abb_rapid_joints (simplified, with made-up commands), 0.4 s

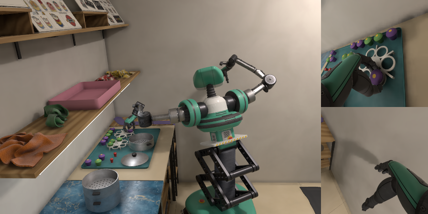R joints 46 110 19 117 111 -87 32, 418 -325 344, 1 0 -100, 100 0 1, 96, tips 15 -12 123, 21 106 124, 4 106 125, -13 107 122, -28 104 102. L joints 96 71 -77 90 51 -102 106, 558 512 37, 0 -1 -100, 2 -100 1, 43, tips 14 -16 125, 24 -74 126, 6 -74 125, -11 -43 56, -22 -42 51. Torso joints 105. Base. Camera -1439 1052 885, 88 -36 -31, -41 -91 -8
T_ROB_R: MoveAbsJ [45.5,110.3,19.3,117.4,111.0,-87.4,32.3], v10, fine, tool0;
T_ROB_R: g_MoveTo 96.0;
T_ROB_R: Set_thumb [14.9,-12.0,123.1];
T_ROB_R: Set_index [21.1,105.6,124.2];
T_ROB_R: Set_middle [3.9,106.3,125.3];
T_ROB_R: Set_ring [-12.5,106.7,121.6];
T_ROB_R: Set_little [-28.2,104.4,102.2];
T_ROB_L: MoveAbsJ [96.3,70.7,-77.4,90.1,50.9,-102.1,106.1], v10, fine, tool0;
T_ROB_L: g_MoveTo 42.6;
T_ROB_L: Set_thumb [14.4,-16.3,124.6];
T_ROB_L: Set_index [24.2,-73.9,125.7];
T_ROB_L: Set_middle [6.5,-73.8,125.1];
T_ROB_L: Set_ring [-10.6,-42.7,55.7];
T_ROB_L: Set_little [-22.0,-41.7,50.7];
Set_torso [105.3];
Set_base [0.0,0.0,0.0];

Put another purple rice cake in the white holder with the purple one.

T_ROB_R: MoveAbsJ [45.5,110.4,19.4,117.4,111.0,-87.4,32.4], v10, fine, tool0;
T_ROB_L: MoveAbsJ [97.8,73.1,-75.5,88.3,51.0,-103.8,102.8], v100, fine, tool0;
T_ROB_L: g_MoveTo 49.7;
T_ROB_L: Set_thumb [15.3,-13.3,124.6];
T_ROB_L: Set_index [24.2,-79.7,125.7];
T_ROB_L: Set_middle [6.5,-80.1,125.1];
T_ROB_L: Set_ring [-10.4,-40.7,60.7];
T_ROB_L: Set_little [-21.1,-39.5,55.9];
Set_base [0.1,-0.1,0.0];
